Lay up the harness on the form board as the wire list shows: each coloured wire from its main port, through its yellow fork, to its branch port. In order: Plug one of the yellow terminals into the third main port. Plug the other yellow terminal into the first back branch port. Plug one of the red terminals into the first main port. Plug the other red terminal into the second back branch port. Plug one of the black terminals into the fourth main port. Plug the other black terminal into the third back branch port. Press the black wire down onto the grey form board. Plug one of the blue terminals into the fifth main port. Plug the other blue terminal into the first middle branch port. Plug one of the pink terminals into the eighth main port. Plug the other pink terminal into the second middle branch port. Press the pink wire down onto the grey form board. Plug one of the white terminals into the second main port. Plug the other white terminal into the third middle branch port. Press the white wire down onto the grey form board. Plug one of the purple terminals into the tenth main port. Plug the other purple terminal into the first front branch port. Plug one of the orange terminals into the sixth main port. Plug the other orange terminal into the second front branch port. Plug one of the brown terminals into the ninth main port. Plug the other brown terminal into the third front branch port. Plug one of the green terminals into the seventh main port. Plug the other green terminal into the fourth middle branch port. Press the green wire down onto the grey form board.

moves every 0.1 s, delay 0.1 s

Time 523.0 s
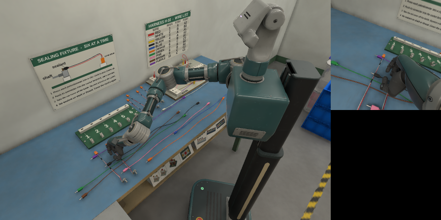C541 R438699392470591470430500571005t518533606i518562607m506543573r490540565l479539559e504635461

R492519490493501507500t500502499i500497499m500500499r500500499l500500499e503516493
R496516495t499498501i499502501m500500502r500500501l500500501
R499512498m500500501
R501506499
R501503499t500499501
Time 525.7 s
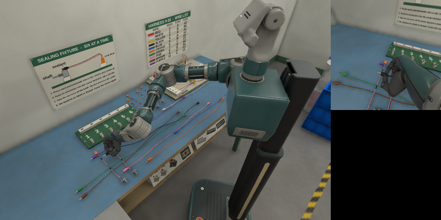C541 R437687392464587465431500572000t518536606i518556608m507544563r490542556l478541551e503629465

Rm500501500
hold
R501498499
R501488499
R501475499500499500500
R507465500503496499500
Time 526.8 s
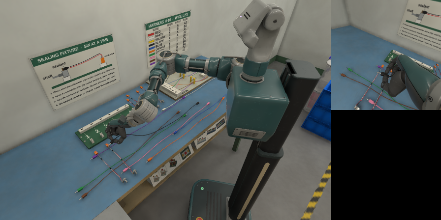C541 R450667393474592471416493553000t518536606i518556608m507545562r490543555l478542550e505613474

R544475504516476497500t502520487i504481486e509466516
R544476503516476497500t503522485i505479484e510466515
R542477503516477497500t503523484
R537479503514479497500
R523487501509486498500
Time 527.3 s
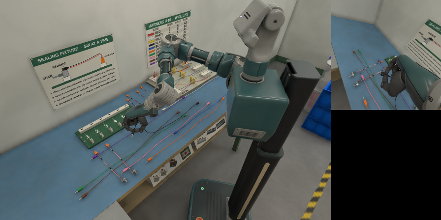C541 R472655396488599489401489512000t518536606i518556608m507545562r490543555l478542550e510598480

R510495499
Rt502519488i504481487
R500500499t501515491i503485490m500500499r500501499l500501499
Rt501511494i502489493
hold
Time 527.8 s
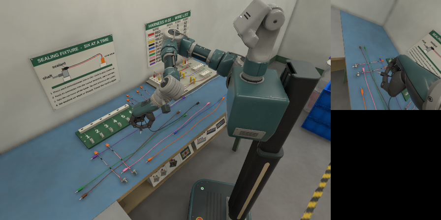C541 R476653397490599494401490503000t518536607i519556609m507545562r490543555l478543550e511596481

Rl501499501 B499495496
B498486487
B497473475
Rm500500501r500499501 B495462464
B493453456
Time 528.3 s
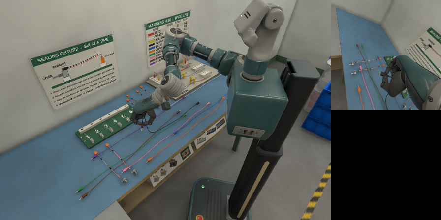C541 R478653407490599494401490508000t518536607i519556609m507545562r490544555l478542550e519596494

B492447451
B491445449
B491445449
B492449452
B493455458
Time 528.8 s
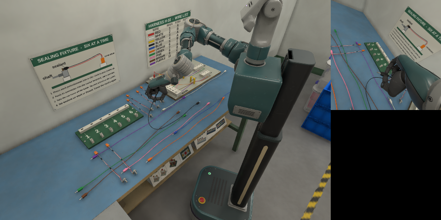C541 R492653452489599496404490525000t518536607i519556609m507545562r490543556l478542551e548596530

B495465466
B496476477
B498488488
hold
hold
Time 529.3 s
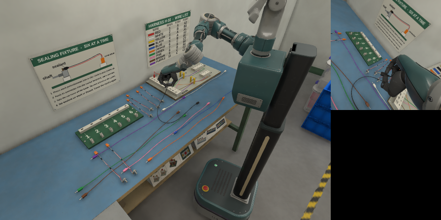C541 R503653474488599497406490533000t518536607i519556609m507545562r490543556l478542551e561596543

hold
hold
hold
hold
hold
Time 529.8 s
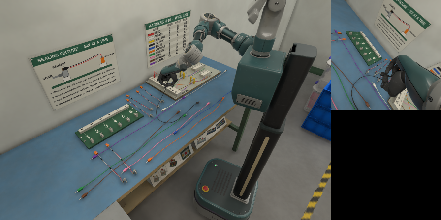C541 R503653473488599497406490533000t518536607i519556609m507545562r490543556l478542551e561596543

hold
hold
hold
hold
hold
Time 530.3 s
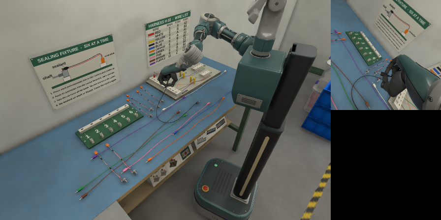C541 R503653473489599497406490533000t518536607i519556609m507545562r490543556l478542551e561596543

hold
hold
R500503516503497499500
R500506535507494498500
R500508552510491497500t502512493i503488492
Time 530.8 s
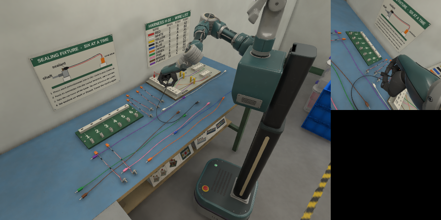C541 R502654477490599499405490531000t518536607i519556609m507545562r490543556l478542551e566597547

R500509558511489497500e540499528
R499510561512488496500t502512494i503489493
R499510562513488496500t502514493i503487492
R499510562513488496500t501516491i502485490
R499510562512489497500t503518489i499483488
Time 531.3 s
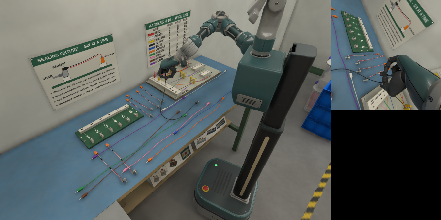C541 R503659508495598517401494510000t518536606i522556608m507545562r490543556l478542551e586598560

R499510562512489497500t504520487i503481486e533503513
R500510560512489496500t504522485i505479484e529501510
R500508554512489497500t503523484i505478483e525503508
R500507544510491498500e519505506
R500504526506495499500e511501503
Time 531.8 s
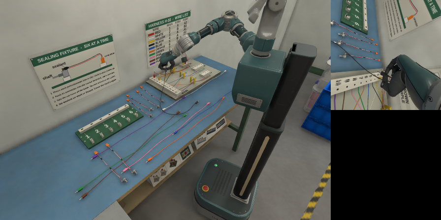C541 R503664539496594535401500490000t519536607i519556609m507545562r490543556l478542551e600600564

R500501509e504500501
Rt503521485i505480484
Rt502517489i503483488m500500499r500501499
Rt502513492i503487491l500501499
Rt501511494i502489493
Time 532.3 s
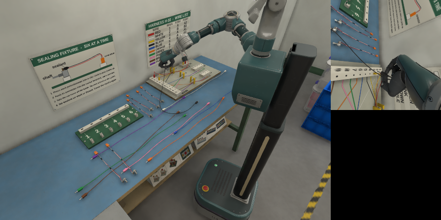C541 R503665544496593538401501487000t519536607i519556609m507545562r490543555l478542551e601599565

hold
R500500497m500500501l500499501
hold
hold
hold
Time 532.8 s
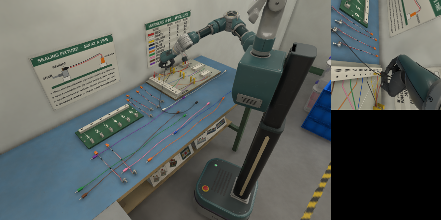C541 R503665543496593538401501487000t519536607i518556609m507545562r490544555l477542551e600600565

R498504501506494504500
R495510503512488508500
R495514505516485510500t501512493i502488492r500500501l501500500
R494514505516485511500
R494514504516485511500
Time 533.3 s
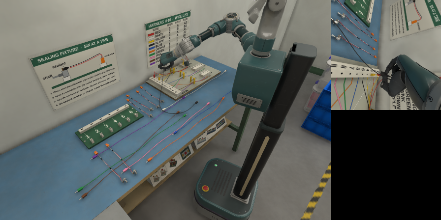C541 R501668546480584550404495471000t519536607i522556608m507545562r490544556l478542551e603605566

R494515505515485511500t502513492i498487491
R494514505515485511500r500500499
R495514506516485511500t503512493i498488492
R494514505516485511500i502489493
R495513505515485510500t502514492i503488492
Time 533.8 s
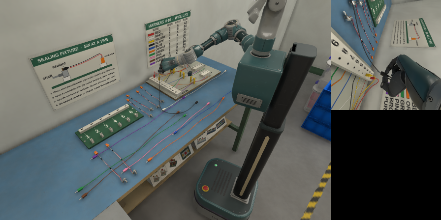C541 R497675550452562562417490446000t519535607i518556608m507545562r490543555l478542551e608617567

R497509502509490507500t502513493i503488493e507515500
R499503500504496503500t502512494i502490494
hold
hold
hold
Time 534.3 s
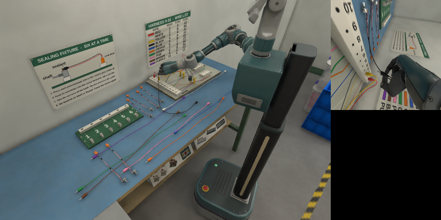C541 R495678551441551562424491435000t519536607i518556608m507545562r490543555l478542551e609620567

R501508500502500500500
R501518500503500499500
R500525500504500499500
R500523500504501499500
R500518499
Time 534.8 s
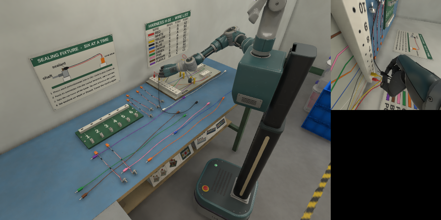C541 R495685552441549564424494435000t519536607i518556608m507545562r490543555l478542551e608625566

R500510499
R500504499
Rt502514492i503487492
Rt502516490i503485490
Rt502518489i504484489
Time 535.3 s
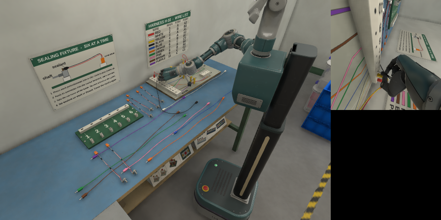C541 R495689552442549565423495436000t519536607i518556608m507545562r490543555l478542551e607627566

Rt502521487i504482487
Rt503524484i505479484
R501500498
R501501499
R500501499500499500500
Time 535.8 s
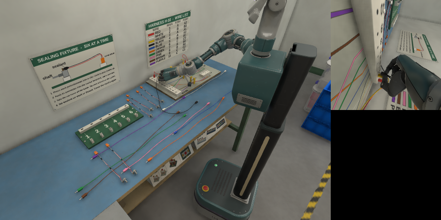C541 R495689552442549565424496436000t519536607i518556608m507545562r490543555l478542551e607627566

R500500499
R499500498
R499499497
R499499497
R499499497
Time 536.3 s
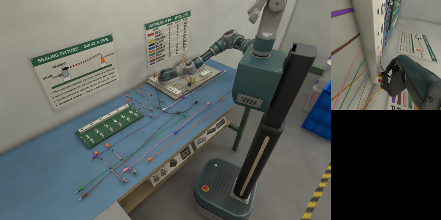C541 R495689552442549565424496435000t519536607i518556609m507545562r490543555l478542551e607627566

hold
hold
hold
R500500499
R501502499
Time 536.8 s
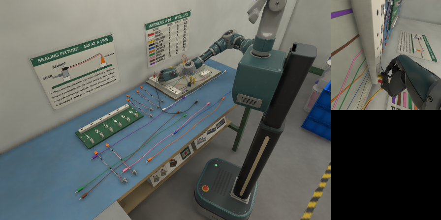C541 R494689551442549565424496435000t518536607i518556609m507545562r490543555l478542551e607627566

R501505499501501501500
R501508499
R500509499500501500500
R501510499
R501511499
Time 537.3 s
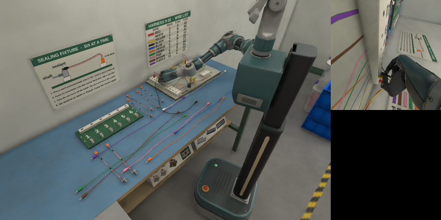C541 R494691551442548566424495436000t518536607i518556609m507545562r490543555l478542551e606630565

hold
R501507499
hold
hold
Rt505522485i505479484
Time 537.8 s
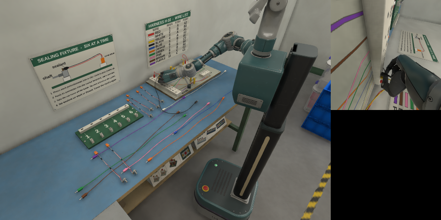C541 R494692551442548566423495436000t517536607i518556609m507545562r490543555l478542551e606630565

R501503499t502511494i502489494e498497500
R501500499t500499500i500499500
R501499499i500501500
R501498498t500498500i500502500
R505493495t500498500i499503500
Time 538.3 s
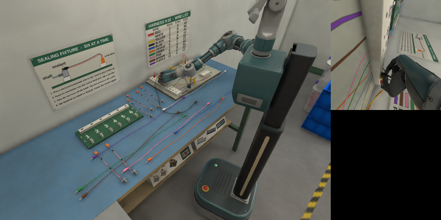C541 R494692551442549566423495436002t517534607i518557609m507545562r490543555l478542551e606629566

R508487491t500497500i499504500
R511483488t500495500i499505499m500499505r500499502l500499501
R510484488t501498500m500499506r500498506l501498505
R507490492i500502499m500500506r500496506l500499504
Rt500501500m500500506r500498506l501499506
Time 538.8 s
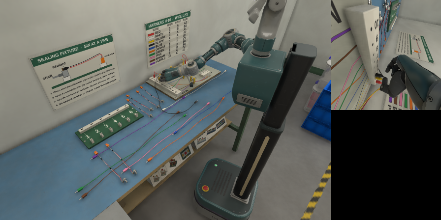C541 R498686547442548566423495436009t517530607i518563608m507544567r490542559l478540553e609625566

R500499499m500499505r500500504
Rm500500502r500501503l501499504
Rm500500502r500500502l500500502
Rr500500502
Rl500500501
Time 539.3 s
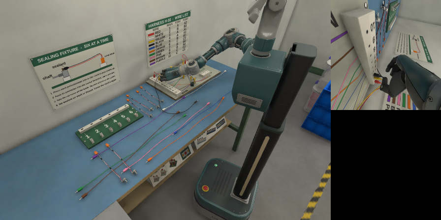C541 R498685547442548566423495436008t517531607i518563608m507544573r490540565l479539559e609625566

Rr500500501
hold
Rm500500501
hold
hold
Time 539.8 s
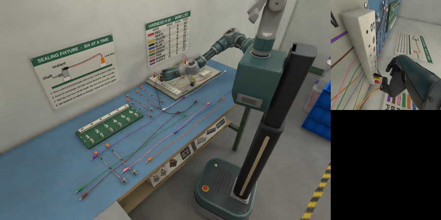C541 R499685547442548566423495436008t517531607i518563608m507544574r490540566l479539560e609625566

hold
hold
hold
hold
hold
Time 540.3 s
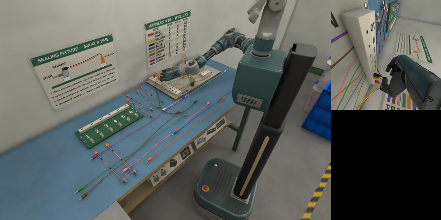C541 R499685547442548566423495436008t517531607i518563608m507544574r490540566l479539560e609625566

hold
hold
hold
hold
hold
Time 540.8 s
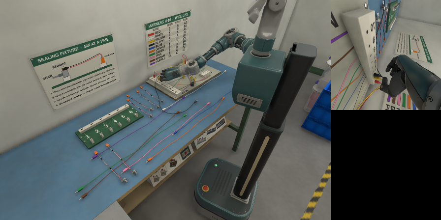C541 R499685547442548566423495436008t517531607i518563608m507544574r490540566l479539560e609625566

hold
hold
hold
hold
hold
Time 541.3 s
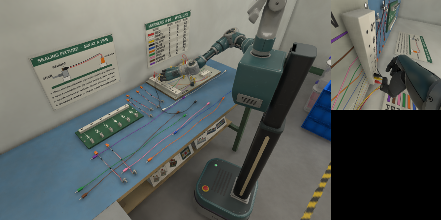C541 R498685547442548566423495436008t517531607i518563608m507544574r490540566l479539560e609625566

hold
hold
hold
hold
R500497498
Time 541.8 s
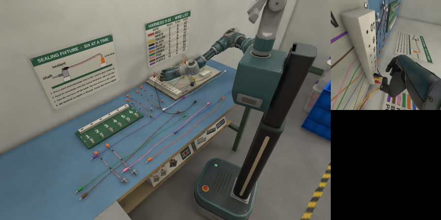C541 R499685547442548566423495436008t517531607i518563608m507544574r490540566l479539560e609625566

R501486497
R502471496t500499500i500501500
R501456491498504500500
R498451486495509499500e491471501
R492463479490515497500e472476497
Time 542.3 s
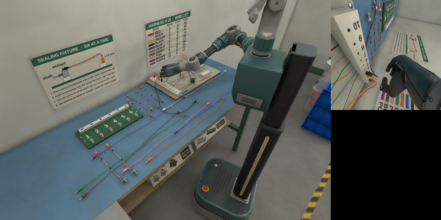C541 R499673545444550567421494439009t517530607i518564608m507544574r490540566l479539560e608617567

R487481475487520496500
R484495473486522496500
R484499474486523496500
R485501474485523496500
R485501474485523496500e453502478
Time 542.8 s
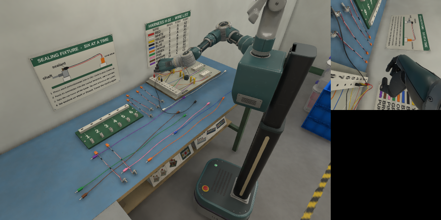C541 R493667533472568568405489472010t517530607i518564608m507544574r490540566l479539560e585615561

R485502474486523496500e455501476
R485501474486523496500
R485501474486523496500
R485501475486523497500
R485502474486523497500
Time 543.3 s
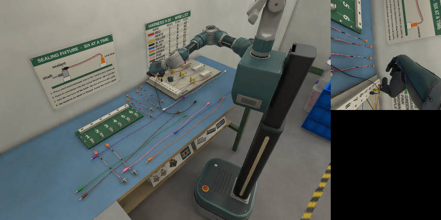C541 R486668521502584553401494514010t517530607i518564608m507544574r490540566l479539560e565617548

R486502475486521497500
R491501483491513497500
hold
R501499499500501500500
R501499500
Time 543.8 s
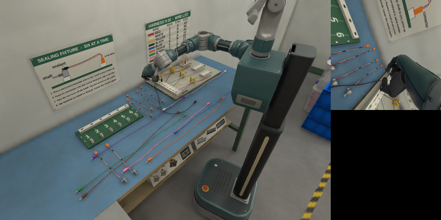C541 R482669512517591537407502538010t517530607i518564608m507544574r490540566l479539560e557620541

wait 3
R500500499
hold
hold
R500499499
hold
hold
B497501498
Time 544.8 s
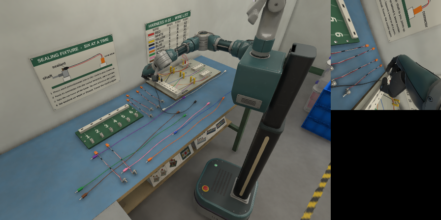C541 R482669513517591538407501538010t517530607i518564608m507544574r490540566l479539560e557620541

B488502491
B475505482
B460507472
B449510464
B440512457
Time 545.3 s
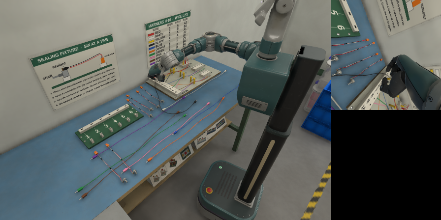C541 R498669512519591536410501544010t517530607i518564608m507544574r490540566l479539560e575619535

R500500499 B436514453
B434514452
B436514454
B440512457
B448511462
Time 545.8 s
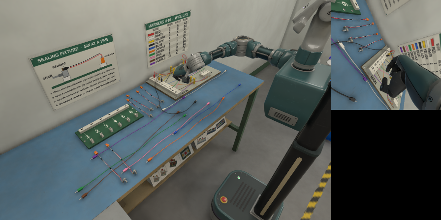C541 R535669506525591533419501558010t517530607i518564608m507544574r490540566l479539560e615620517

B459508469
B471506479
B485503489
hold
hold
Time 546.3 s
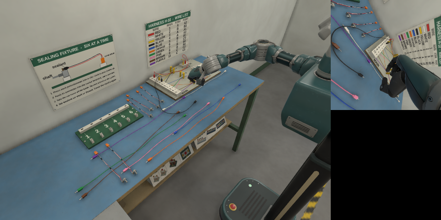C541 R549669502527591531423501564010t517530607i518564608m507544574r490540566l479539560e630620507

hold
hold
hold
hold
hold
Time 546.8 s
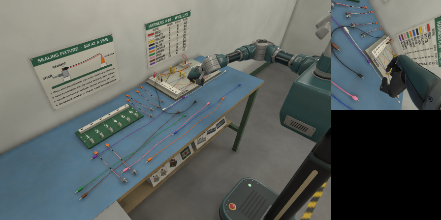C541 R549669503527591531423501564010t517530607i518564608m507544574r490540566l479539560e630620508

hold
R500512498
R501525497
R502540497
R502546497500499500500
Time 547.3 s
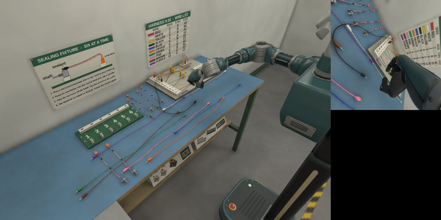C541 R549678502527591531423501564010t517530607i518564608m507544574r490540566l479539560e630624507

R501545496e499521496
R501534497
R500518497
R501507498
hold
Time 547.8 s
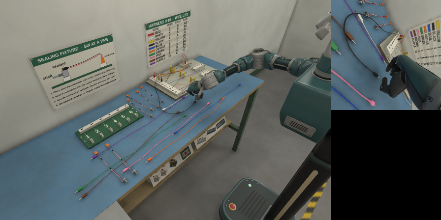C541 R550693501527591531422501563010t517530607i518564608m507544574r490540566l479539560e630632506

hold
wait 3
R500498499
hold
R500499499
hold
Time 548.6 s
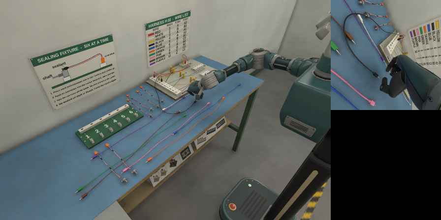C541 R550692502527591531422501563010t517530607i518564608m507544574r490540566l479539560e630631506

hold
R500506499506500495500
R500512498511500491500
R499516497515499488500
R499516498515499489500
R500518499514499489500
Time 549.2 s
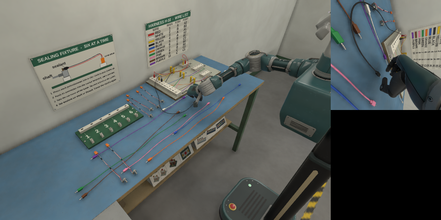C541 R550698502539580546422502562010t517530607i518564608m507544574r490540566l479539560e622633500

R500518499512500491500
R500517498508500494500
R500514498
R501508499e498502497
hold
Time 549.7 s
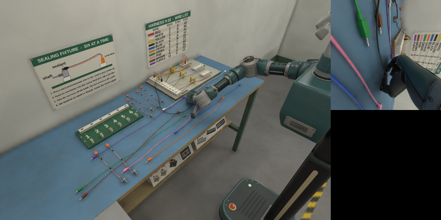C541 R550704502546570555422502563009t517530606i518564607m507544574r490540566l479539560e616637494

Rt501500500
Ri500500501
hold
Rt501505500i501496501
R501501499
R501501499500500500500i500495500
Ri500495500
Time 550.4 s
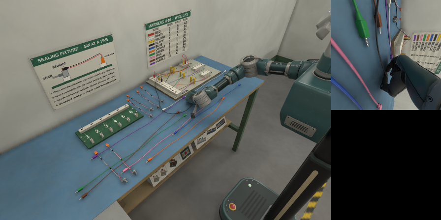C541 R550704503545570555422501562004t518534606i518562608m507544574r490540566l479539560e616637494

Ri501495500
Rt500501500i501495500
Rt500502500i501495500
Ri501495500
Rt500502499i500496498
